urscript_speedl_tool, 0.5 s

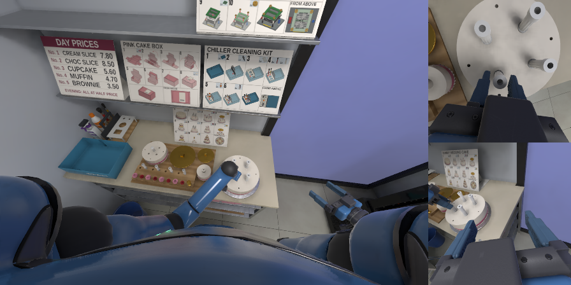R 483 649 198, -36 41 84, 92 0 40, 94. L 111 801 333, 20 94 28, 81 0 -59, 36. Base. Camera 940, 0 82 58, 100 0 0

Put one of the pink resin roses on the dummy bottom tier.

speedl(in_tool([0.000, 0.000, 0.000, 0.00, 0.00, 0.00]), a=5) # right
rq_move(0) # right
speedl(in_tool([0.019, -0.019, -0.097, -0.01, 0.00, 0.02]), a=5) # left
rq_move(137) # left
set_base([0.000, 0.000, 0.000])
